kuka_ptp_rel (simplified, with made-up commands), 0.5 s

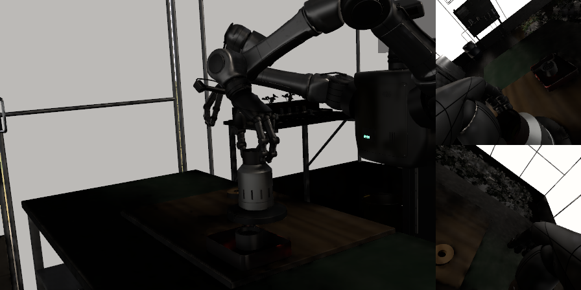R joints 91 62 -55 112 -104 94 -112, 558 -132 206, 0 0 -100, 100 0 0, 104, tips 9 -10 133, 25 112 135, 7 113 135, -11 113 131. L joints 125 39 -118 93 121 -97 163, 634 178 155, 0 0 -100, 26 -97 0, 64, tips 12 -11 134, 25 -91 135, 7 -91 136, -11 -43 71. Torso joints 541. Camera 1082 1141 351, -35 -92 -16, -93 36 -6

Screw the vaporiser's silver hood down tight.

L: PTP_REL {A1 -0.02, A2 0.02, A3 0.06, A4 -0.01, A5 -0.15, A6 -0.07, A7 -0.20}
L: GRIP(53.7)
L: SET_thumb({thumb_x 1.1, thumb_y -7.5, thumb_z 0.7})
L: SET_index({index_x -0.1, index_y 6.8, index_z 0.0})
L: SET_middle({middle_x 0.0, middle_y 6.5, middle_z 0.0})
